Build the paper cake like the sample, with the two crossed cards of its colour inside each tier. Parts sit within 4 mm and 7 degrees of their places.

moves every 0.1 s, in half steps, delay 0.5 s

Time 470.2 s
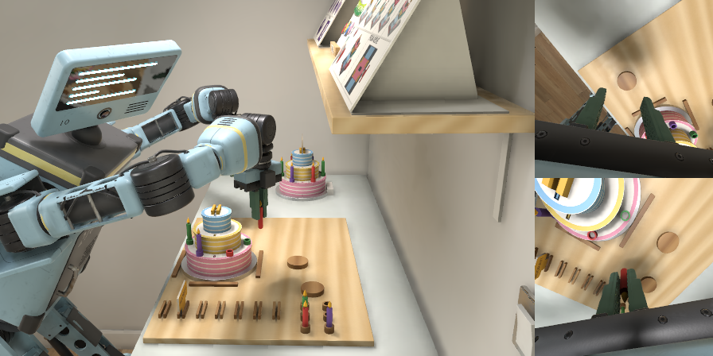C519 R489619544500600501576499565011e450576479 L468621621500600500567500426050e429588685

R430526567501514502500
R439552558501512502500
R455576544500510500500
R474586528502506499500
R486578513
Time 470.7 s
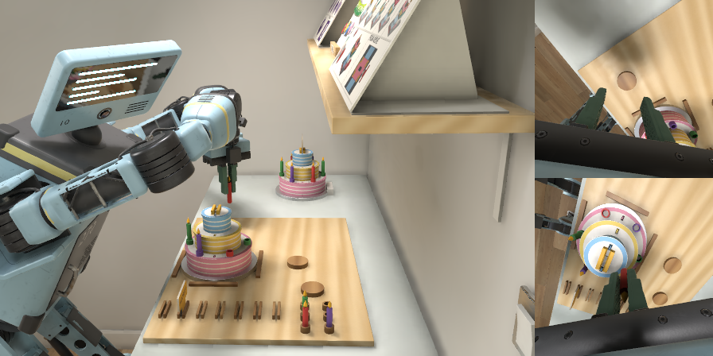C519 R469612564500600501584500554011e448568491 L468621621500600500567500426050e429588685

R494560505
R498536501
R500514500
hold
hold
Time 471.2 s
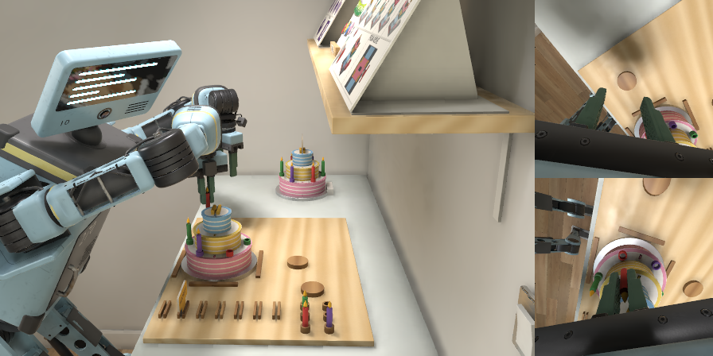C519 R456630576500600501589500546011e451575499 L468621622500600500567500426050e429588685

R500500500
R501504502497500499500
R501508502
R500508500e499498503
R500508500e499498498
R500510500
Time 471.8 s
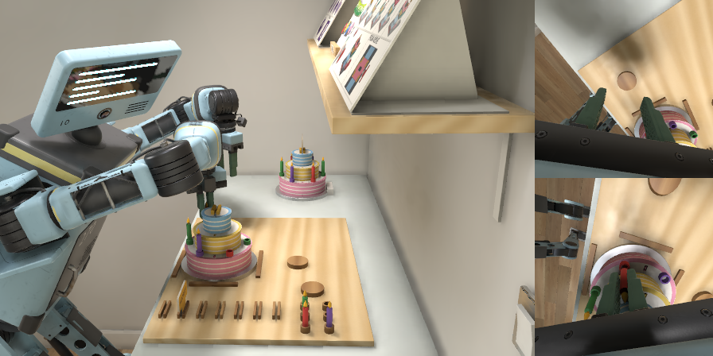C519 R456636576500600501589500546011e452577499 L468621621500600500567500426050e429588685

R500512500
R500512500
R500510500
R500510500
R500508500
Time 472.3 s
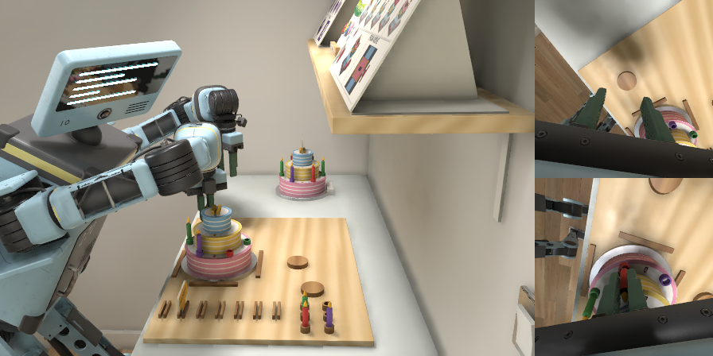C519 R456638577500600500589500546011e452577500 L468621621500600500567500426050e429588685

hold
R500504500
hold
hold
hold
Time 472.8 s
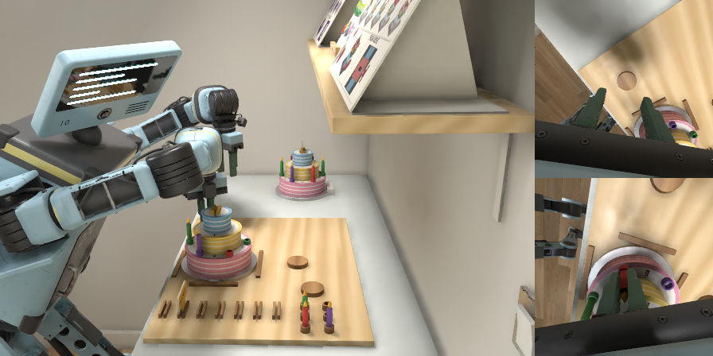C519 R456641577500600500589500546011e452579500 L468621621500600500567500426050e429588685

hold
R500500500
hold
hold
hold
R500500500500500500511
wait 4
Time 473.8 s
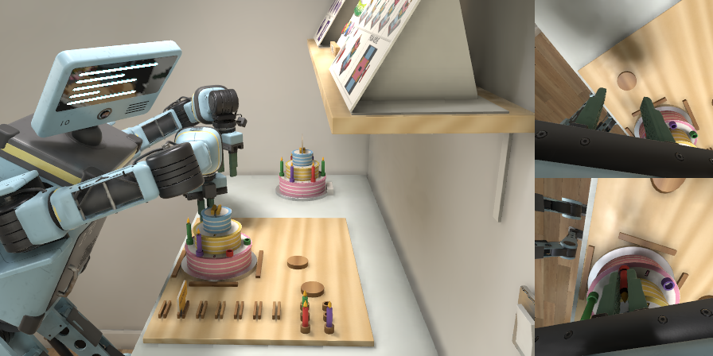C519 R456641577500600500589500546011e452579500 L468621621500600500567500426050e429588685

R500486500
R502468499
R505440496
R506416490500500500504
R514404482
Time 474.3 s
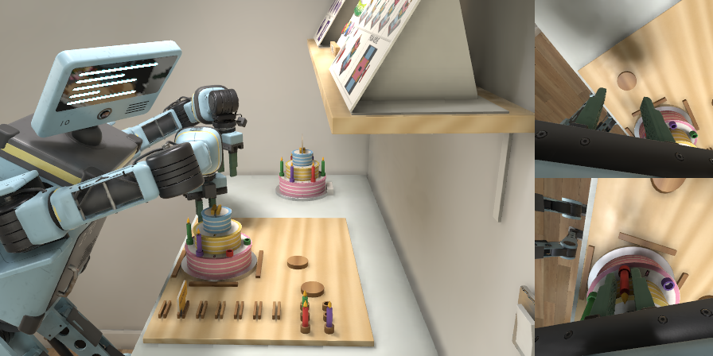C519 R456641577500600500589500546022e452579500 L468621621500600500567500426050e429588685

R522402472
R533410458
R543420446
R551436436e489480459
R558452428e490488452
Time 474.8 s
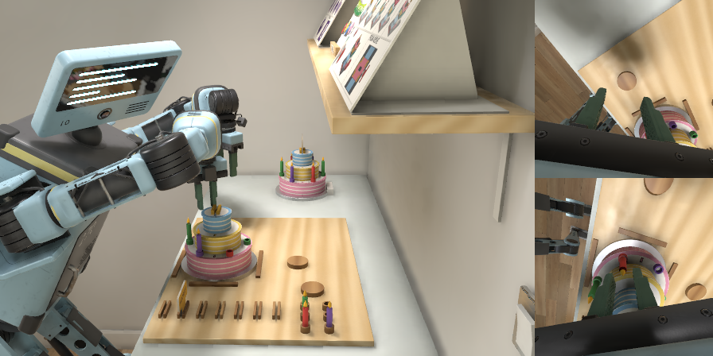C519 R458623574500600500589500546026e449571497 L468621621500600500567500426050e429588685

R564470421e494498450
R567484417500500500500e498510450
R568496414e499514452
R567504417e499516456
R567512417e499518461
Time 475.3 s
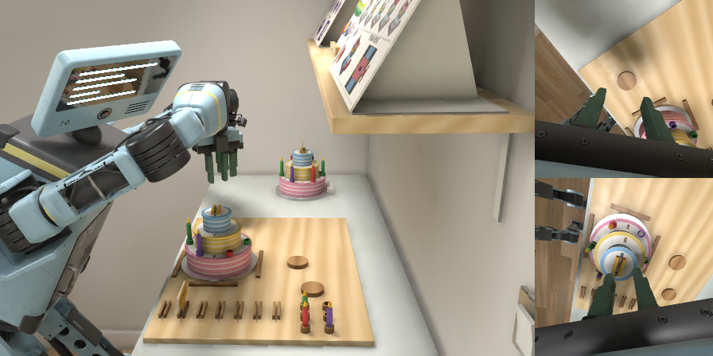C519 R470604559500600501589499546026e446565487 L468621621500600500567500426050e429588685

R565518418e501520464
R567524417e503524470
R565524418500500500500e500520473
R563530419
R566530420
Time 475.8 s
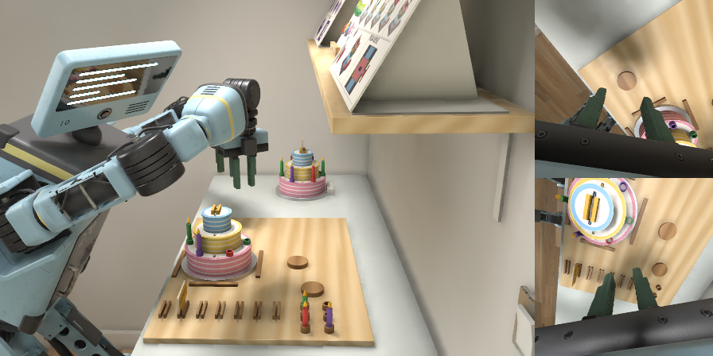C519 R488603536500600501589499546026e446568474 L468621621500600500567500426050e429588685

R565536422
R562540421
R560546422
R559550425
R556560431
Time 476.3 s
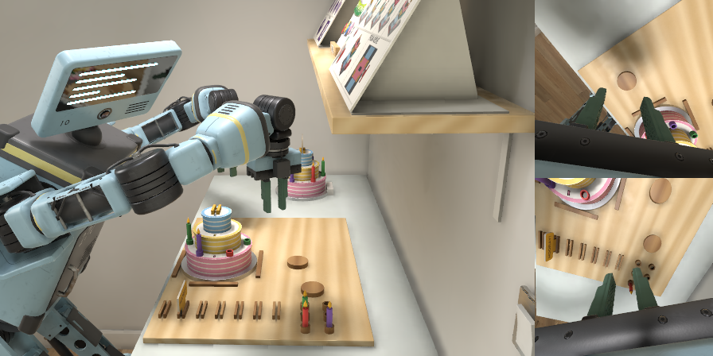C519 R506610514500600501589499546026e446575468 L468621621500600500567500426050e429588685

R550568438
R541578451
R532582465
R519570480
R508550489
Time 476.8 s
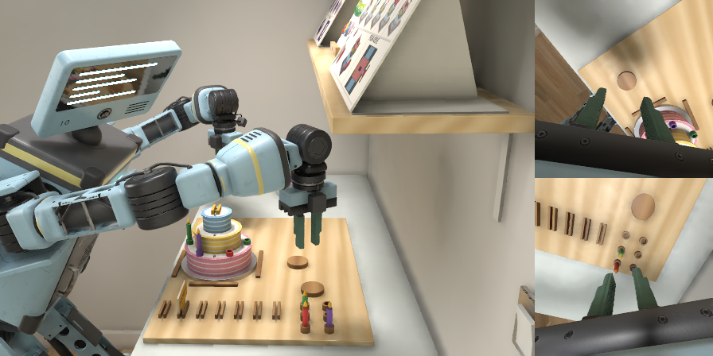C519 R522623493500600501589499546026e450583469 L468621621500600500567500426050e429588685

R503528496
hold
hold
hold
R500516500
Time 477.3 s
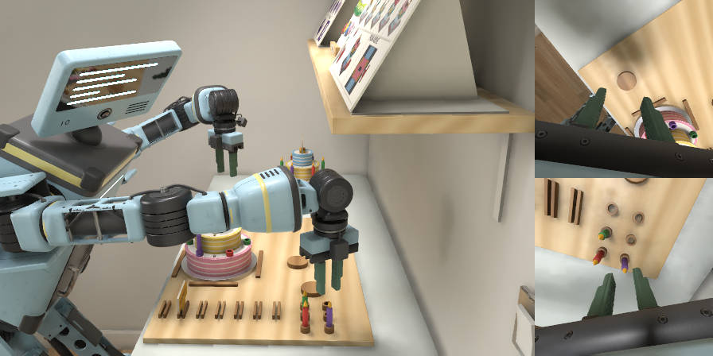C519 R529642484500600501589499546026e453594472 L468621621500600500567500426050e429588685

R500534500500502500495
R500550500
R502552499
R500544500
R500528500
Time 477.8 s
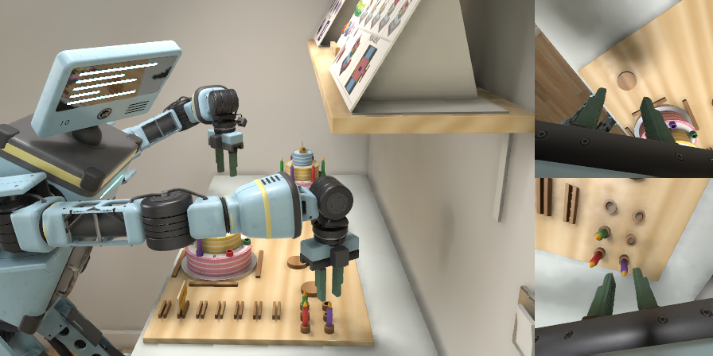C519 R529645484501600501589499546026e453595472 L468621621500600500567500426050e429588685

R500514500
hold
hold
R499500503500500500488
hold
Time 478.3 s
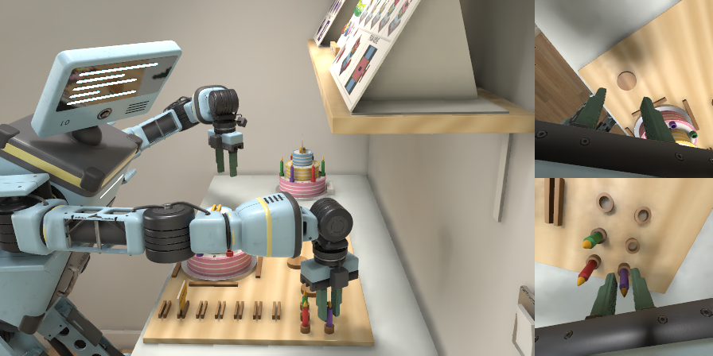C519 R529656484500600501589499545021e453601471 L468621621500600500567500426050e429588685

hold
hold
R501496497
R501482497
R499464503
R489444519500506500500
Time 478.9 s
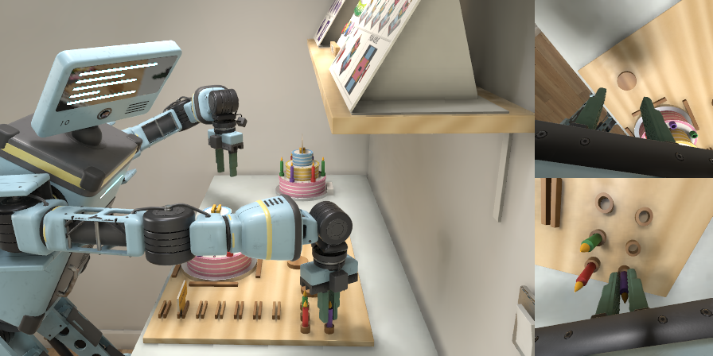C519 R529657484501600501589499545011e453601471 L468621621500600500567500426050e429588685

R478434537500512500500
R466438558500518500500
R456452574500524500500
R449458584501528502500e493466490
R450460586501528502500
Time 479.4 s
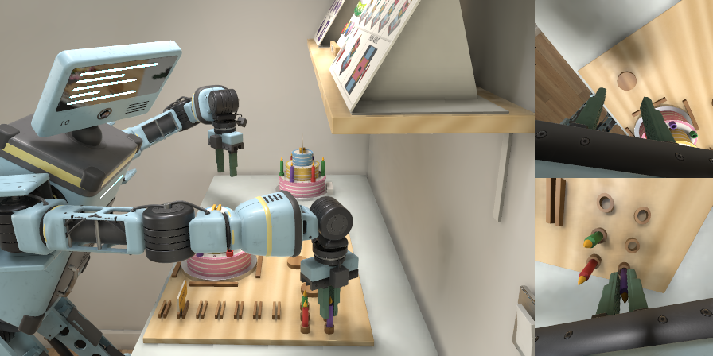C519 R529651485501600501590499544011e452597470 L468621621500600500567500426050e429588685

R450462586500528500500
R450462586500528500500
R450460586501530502500
R449462584501530502500
R448462587502528499500
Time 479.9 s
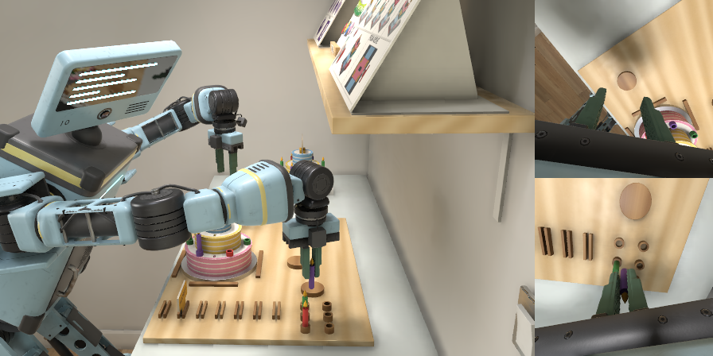C519 R518637503500600501597499525011e450588467 L468621621500600500567500426050e429588685

R450462586502528499500
R450464586501528502500
R448468587501530502500e501466553
R448472589500530500500
R448478589500530500500
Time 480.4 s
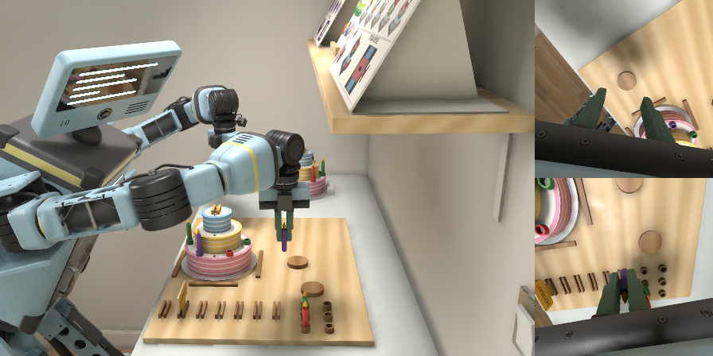C519 R504626526500600501600500499011e450581473 L468621621500600500567500426050e429588685

R448488589500530500500
R448500589500530500500
R450524586500528500500
R455546577500526500500
R470568554502518499500
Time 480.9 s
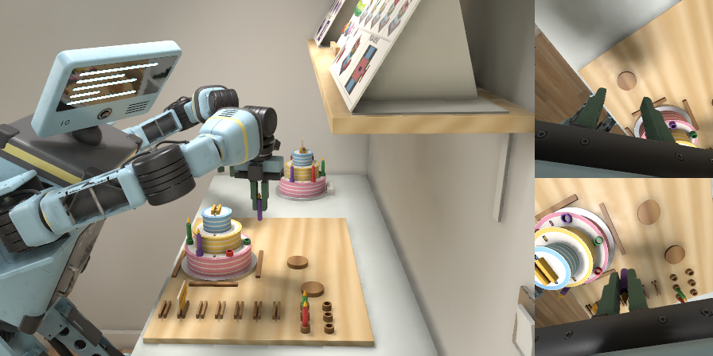C519 R490617550500600501596500472011e450573487 L468621621500600500567500426050e429588685

R482578531503510501500
R491568513
R497546504500502500500
R500522500
R500508500
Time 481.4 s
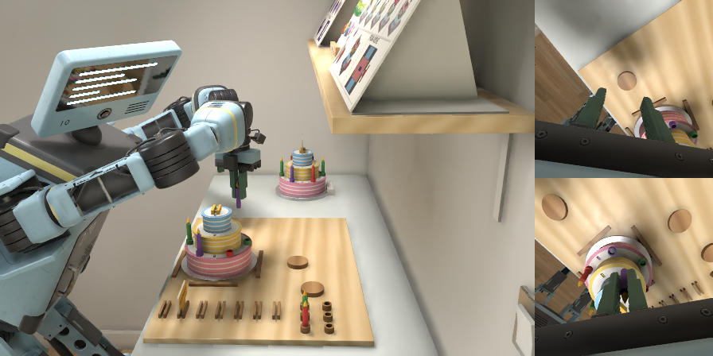C519 R477623573500600500586500448011e451574501 L467621622500600500567500426050e429588685

hold
hold
R502500499
R502502499
R502506499498500501500
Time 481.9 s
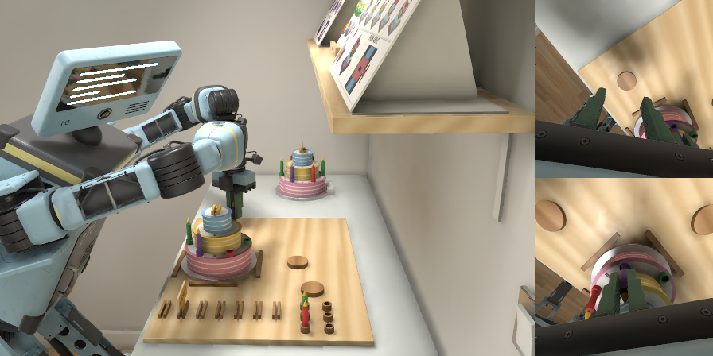C519 R475636576499600501584501445011e452580502 L468621621500600500567500426050e429588685

R500508500
R501510502
R501510502
R500510500
R499512498
R500512500
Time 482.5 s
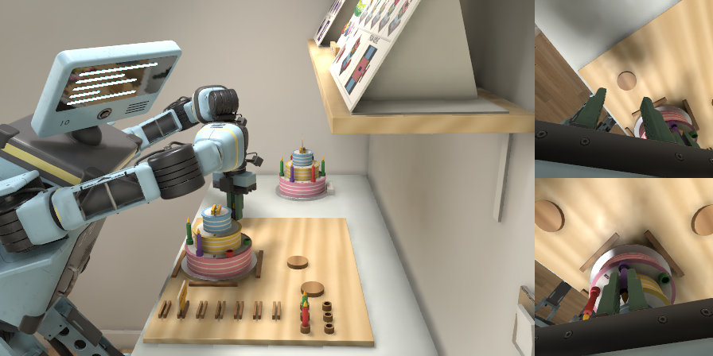C519 R476637575499600500584501445011e452580502 L468621621500600500567500426050e429588685

R500512500
R500512500
R500508500
R500500500
hold
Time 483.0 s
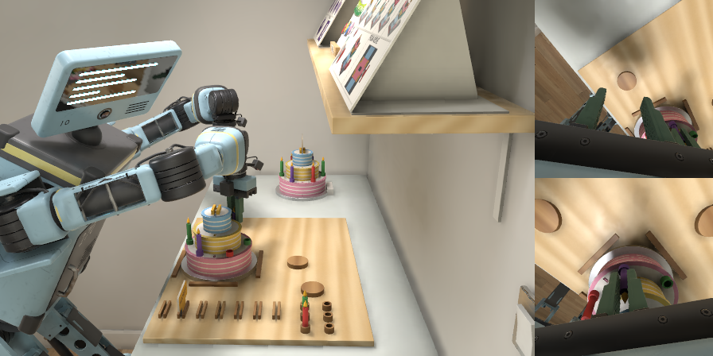C519 R476640576499600500584501445011e453582502 L468621621500600500567500426050e429588685

hold
hold
hold
hold
hold
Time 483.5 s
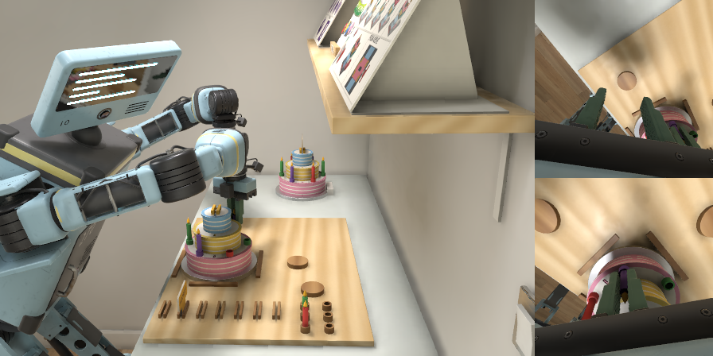C519 R476641576499600500584501445011e453582502 L468621621500600500567500426050e429588685

hold
R500500500500500500511
hold
hold
hold
R500494500
